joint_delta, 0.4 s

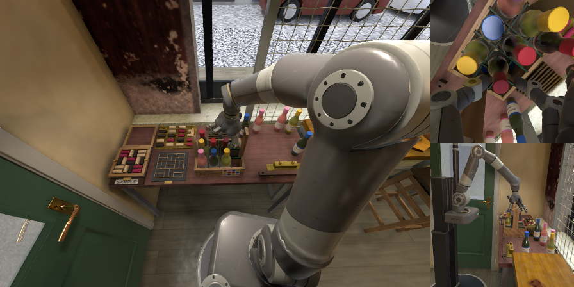R joints -5 14 22 117 -18 52 -32, 488 208 1057, 7 7 -100, 67 73 10, 40, tips 0 -34 176, 30 109 169, 0 30 178, -30 109 169. Torso joints 803. Base. Camera 13 170 1664, 59 11 -80, 18 -98 0

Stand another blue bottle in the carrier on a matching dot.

R502486502489500529486501t500500500i500515488m500501500r500515489 B500500500
